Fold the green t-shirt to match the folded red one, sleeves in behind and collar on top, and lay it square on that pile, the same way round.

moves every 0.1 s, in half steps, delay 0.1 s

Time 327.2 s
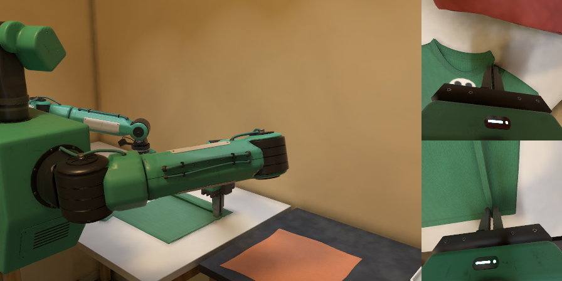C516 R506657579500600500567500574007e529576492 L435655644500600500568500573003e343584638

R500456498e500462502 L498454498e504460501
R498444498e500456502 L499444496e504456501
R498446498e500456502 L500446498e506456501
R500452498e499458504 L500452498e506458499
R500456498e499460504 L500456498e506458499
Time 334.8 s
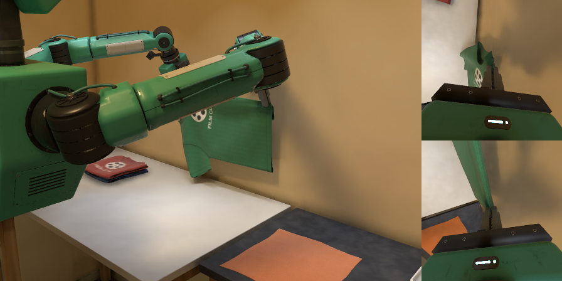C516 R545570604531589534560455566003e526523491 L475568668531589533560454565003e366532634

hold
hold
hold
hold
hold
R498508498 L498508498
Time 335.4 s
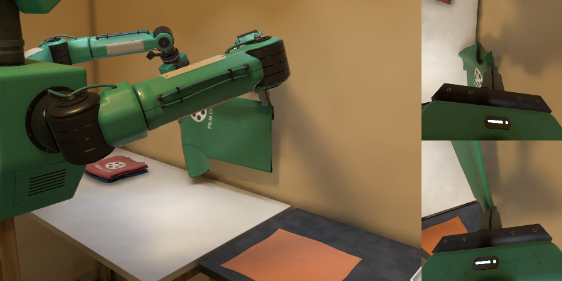C516 R545570604531589534560454566003e526523491 L475568668531589533560454565003e366532634

R497518495 L497518495
R497526495 L495526495
R495524493 L495526493
R493520493 L494524491
R490518488 L490518490
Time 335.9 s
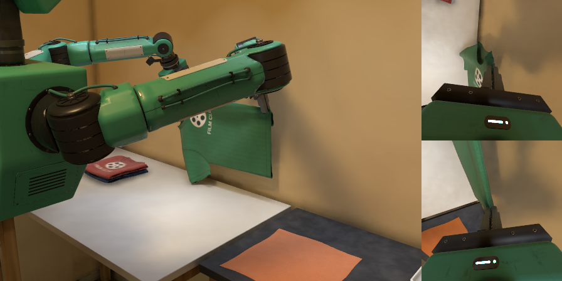C516 R544576603531589534560454566003e527525490 L474574667531589533560454565003e365535635

R485516483 L484514485
R480514476 L480512476
R473510469 L473512469e477502504
R468510464 L466510463e469502505
R465510459502500498500 L465508459502500498500e467502504
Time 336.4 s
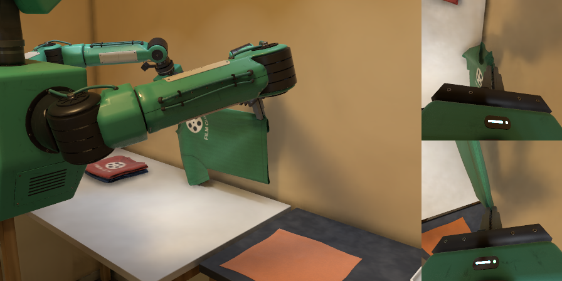C516 R539580598531589534560454566003e529526486 L469578662531589534560454565003e360537636

R465512459 L465510459
R466514461 L466514461
R469518466 L469518466
R471522466500500498500 L469522468500500498500
R469526466e505502483 L469526466502500498500
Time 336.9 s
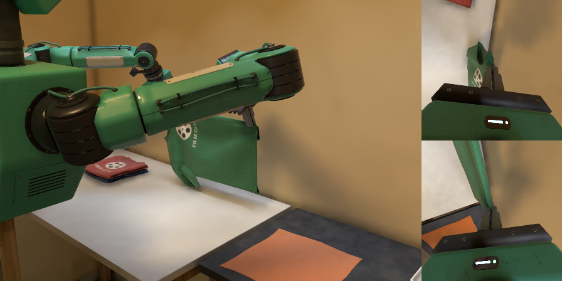C516 R531584588532588535559453565003e531527478 L461582653532588535560453565003e350538637

R471526468502502498500 L469528466
R471528470 L473528469
R473532471 L475530471
R477532471 L477532471502500498500
R476532473502500498500 L476532473
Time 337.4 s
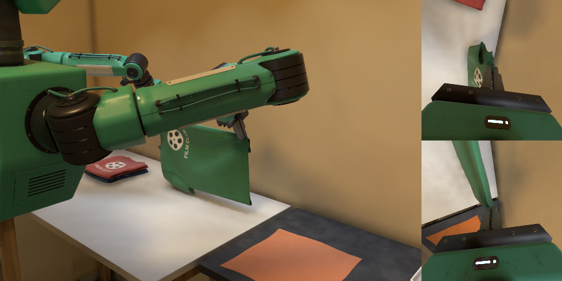C516 R524592581533587536559452564003e533528473 L454590645533588536559452565003e343541637

R476532473 L476530475
R480530476 L478528476e488506500
R481530478 L480530478500500498500
R483528481 L483528481
R485524483 L485524483
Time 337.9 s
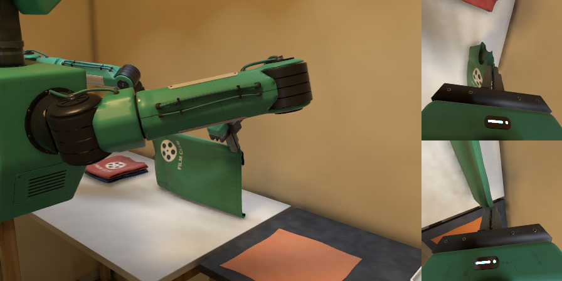C516 R518600575533587537559451564003e534532470 L448598639534587537558450564003e338544637

R492514488500500498500 L490514488
hold
hold
hold
L498498498
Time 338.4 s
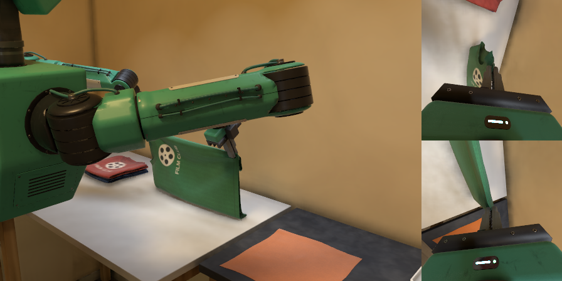C516 R517603573534587537558450564003e535534469 L447601638534587536558450564003e337546637

R498498498
L496498497
hold
hold
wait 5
R494504491 L494506491
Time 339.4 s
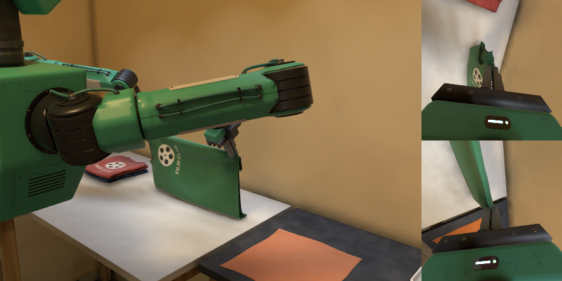C516 R517603573534587537558450564003e535534469 L446601638534587536558450564003e337546637

R487512483e503502494 L487512483502500498500
R481518478502500498500e503506494 L480518478
R478518478e503508494 L478518478
R478522476e503512494 L478522474
R476524473e503510494 L478522474
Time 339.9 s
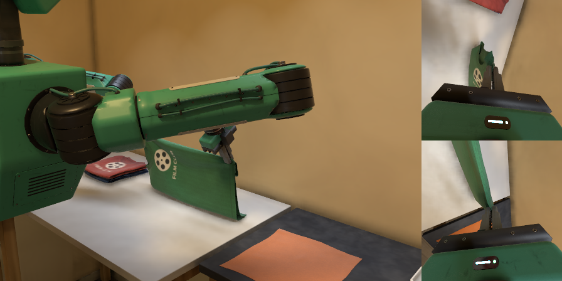C516 R513607569534586538558449563003e535534468 L442605633534586537558449564003e334547637

R476526473 L476524473502500498500
R475526471500500498500 L473526471
R473528469502500498500 L471528468
R473530469 L473528471
R471534468 L471532468
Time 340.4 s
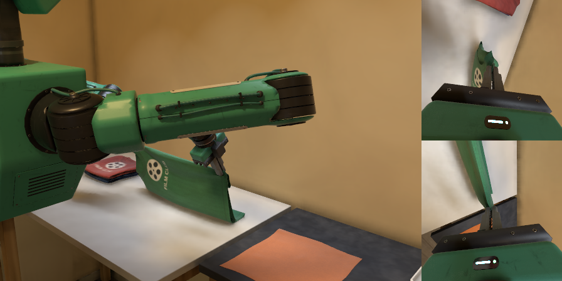C516 R507614562535586538558448563003e536538466 L436612626535586538558448563003e331551637

R471532468500500498500 L471534466502500498500
R471534468 L471534466
R471534466 L471534468
R471536466e502524500 L471534468
R471536468502500498500e501520504 L471536468
